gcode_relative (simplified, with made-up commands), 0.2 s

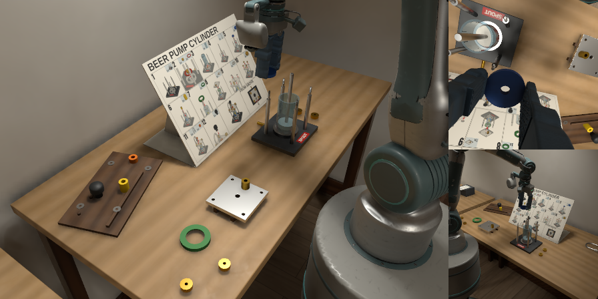R 454 -118 235, -1 11 -99, -13 99 11, 44. Base. Camera -65 611 695, 52 -58 -62, -75 -66 0

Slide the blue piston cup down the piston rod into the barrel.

G91 G1 X-6.0 Y-40.0 Z4.2 A0.0 B0.0 C-0.4 S41.0
